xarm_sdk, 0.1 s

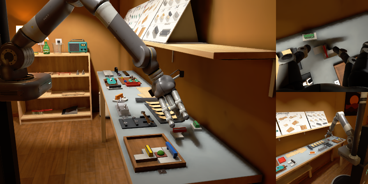R 779 -168 90, 56 -12 -82, -22 -98 -1, 73, tips 0 -50 176, 30 125 157, 0 47 178, -30 124 157. Base. Camera 552 -1150 419, 5 97 -24, 100 -5 1
arm.set_servo_cartesian([778.7, -167.7, 90.1, -179.5, -34.8, -12.9])
arm.set_gripper_position(410)
arm.move_thumb(0.0, -49.6, 176.0)
arm.move_index(30.3, 124.9, 156.8)
arm.move_middle(0.0, 47.1, 178.3)
arm.move_ring(-30.3, 124.4, 157.2)
base.move(0.0, 0.0, 0.0)

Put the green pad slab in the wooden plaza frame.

arm.set_servo_cartesian([802.2, -136.8, 79.4, -179.6, -38.4, -4.3])
arm.set_gripper_position(414)
arm.move_thumb(0.0, -50.3, 176.0)
arm.move_index(30.3, 124.8, 156.9)
arm.move_middle(0.0, 47.5, 178.3)
arm.move_ring(-30.3, 124.8, 157.5)
